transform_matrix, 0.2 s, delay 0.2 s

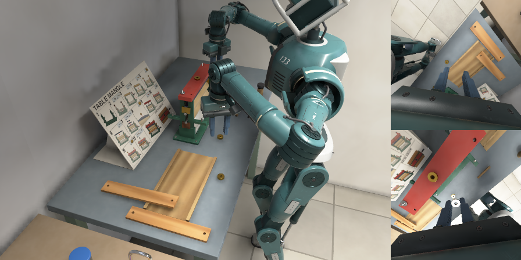R 353 -154 294, 0 0 -100, -75 -66 -1, 20. L 334 290 306, 0 0 -100, 97 26 0, 33. Base. Camera 350 1136 952, 5 -79 -61, -100 -7 0
right matrix: 0.665 -0.747 0.004 0.353 -0.747 -0.665 0.004 -0.154 0.000 -0.006 -1.000 0.294; gripper: 0.020
left matrix: -0.256 0.967 0.001 0.334 0.967 0.256 -0.004 0.290 -0.004 -0.001 -1.000 0.306; gripper: 0.033
base: 0.000 0.000 0.000

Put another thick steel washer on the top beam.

right matrix: 0.338 -0.941 0.003 0.400 -0.941 -0.338 -0.003 -0.256 0.004 -0.002 -1.000 0.302; gripper: 0.009
left matrix: -0.256 0.967 -0.001 0.334 0.967 0.256 -0.002 0.290 -0.002 -0.002 -1.000 0.306
